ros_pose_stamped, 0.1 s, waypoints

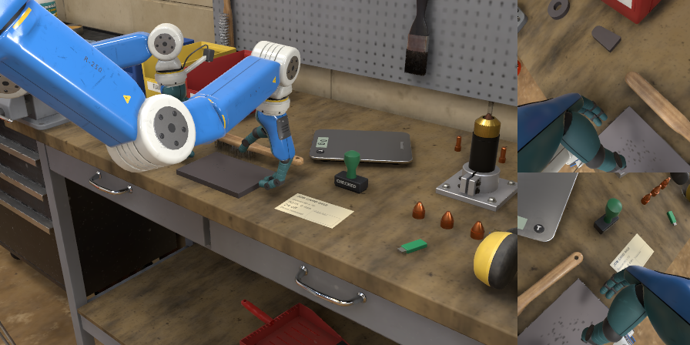R 599 -132 51, -15 67 -73, 12 -72 -68, 64, tips 15 4 124, 21 82 125, 4 84 125. L 573 40 52, 6 -68 -73, 11 -72 68, 65, tips 16 -4 125, 21 -85 126, 4 -84 125. Base. Camera -92 -981 550, 57 70 -43, 76 -64 -3
right_pose: {position: {x: 0.5994, y: -0.1320, z: 0.0507}, orientation: {x: -0.926, y: -0.084, z: 0.050, w: 0.364}}
right_gripper: {position: 0.0639}
right_thumb: {thumb_x: 0.0153, thumb_y: 0.0042, thumb_z: 0.1244}
right_index: {index_x: 0.0210, index_y: 0.0825, index_z: 0.1255}
right_middle: {middle_x: 0.0042, middle_y: 0.0838, middle_z: 0.1253}
left_pose: {position: {x: 0.5730, y: 0.0401, z: 0.0517}, orientation: {x: 0.928, y: 0.064, z: 0.009, w: 0.368}}
left_gripper: {position: 0.0653}
left_thumb: {thumb_x: 0.0155, thumb_y: -0.0045, thumb_z: 0.1247}
left_index: {index_x: 0.0214, index_y: -0.0855, index_z: 0.1259}
left_middle: {middle_x: 0.0042, middle_y: -0.0840, middle_z: 0.1250}
base: {forward: 0.0000, left: 0.0000, turn_left: 0.000}

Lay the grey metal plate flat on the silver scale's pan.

right_pose: {position: {x: 0.6024, y: -0.1329, z: 0.0510}, orientation: {x: -0.926, y: -0.084, z: 0.049, w: 0.364}}
right_gripper: {position: 0.0698}
right_thumb: {thumb_x: 0.0153, thumb_y: 0.0041, thumb_z: 0.1244}
right_index: {index_x: 0.0210, index_y: 0.0892, index_z: 0.1252}
right_middle: {middle_x: 0.0044, middle_y: 0.0894, middle_z: 0.1255}
left_pose: {position: {x: 0.5763, y: 0.0405, z: 0.0513}, orientation: {x: 0.928, y: 0.063, z: 0.013, w: 0.368}}
left_gripper: {position: 0.0698}
left_thumb: {thumb_x: 0.0154, thumb_y: -0.0044, thumb_z: 0.1247}
left_index: {index_x: 0.0208, index_y: -0.0888, index_z: 0.1253}
left_middle: {middle_x: 0.0042, middle_y: -0.0888, middle_z: 0.1248}
base: {forward: 0.0004, left: 0.0004, turn_left: 0.001}
